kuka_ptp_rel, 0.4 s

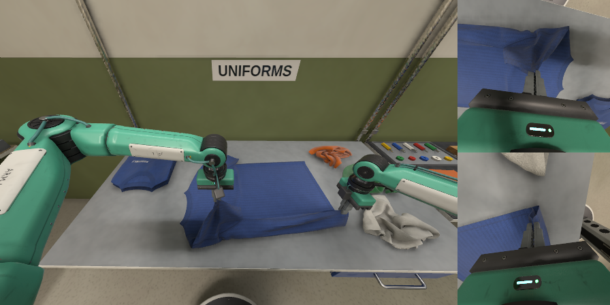R joints 69 79 -83 114 85 -86 -55, 448 -445 882, -12 0 -99, -99 0 12, 3. L joints 95 26 -98 117 -87 83 -89, 447 40 965, -4 1 -100, 0 100 1, 2. Torso joints 632. Base. Head 0 40. Camera 140 -2 1433, 76 0 -64, 0 -100 0

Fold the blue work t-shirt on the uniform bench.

R: PTP_REL {A1 -0.44, A2 -5.45, A3 0.41, A4 -7.28, A5 2.36, A6 -4.70, A7 -1.97}
R: GRIP(1.9)
L: PTP_REL {A1 -2.27, A2 -1.04, A3 -1.75, A4 -6.65, A5 -3.84, A6 -1.66, A7 -5.07}
L: GRIP(0.0)
SET_torso({t1 0.8})
